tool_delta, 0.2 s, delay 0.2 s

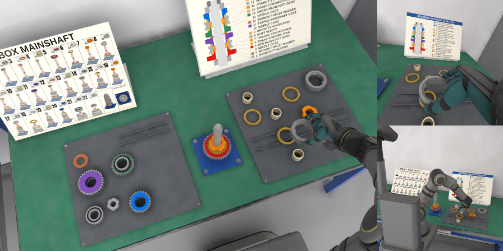R 292 873 376, -57 82 9, 15 0 99, 42, tips 12 1 105, 12 75 105, 5 38 53. Base. Camera 983, -5 91 42, 100 5 0

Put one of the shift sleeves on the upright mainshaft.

R558490495521500470485t502522499i502478499m500500500
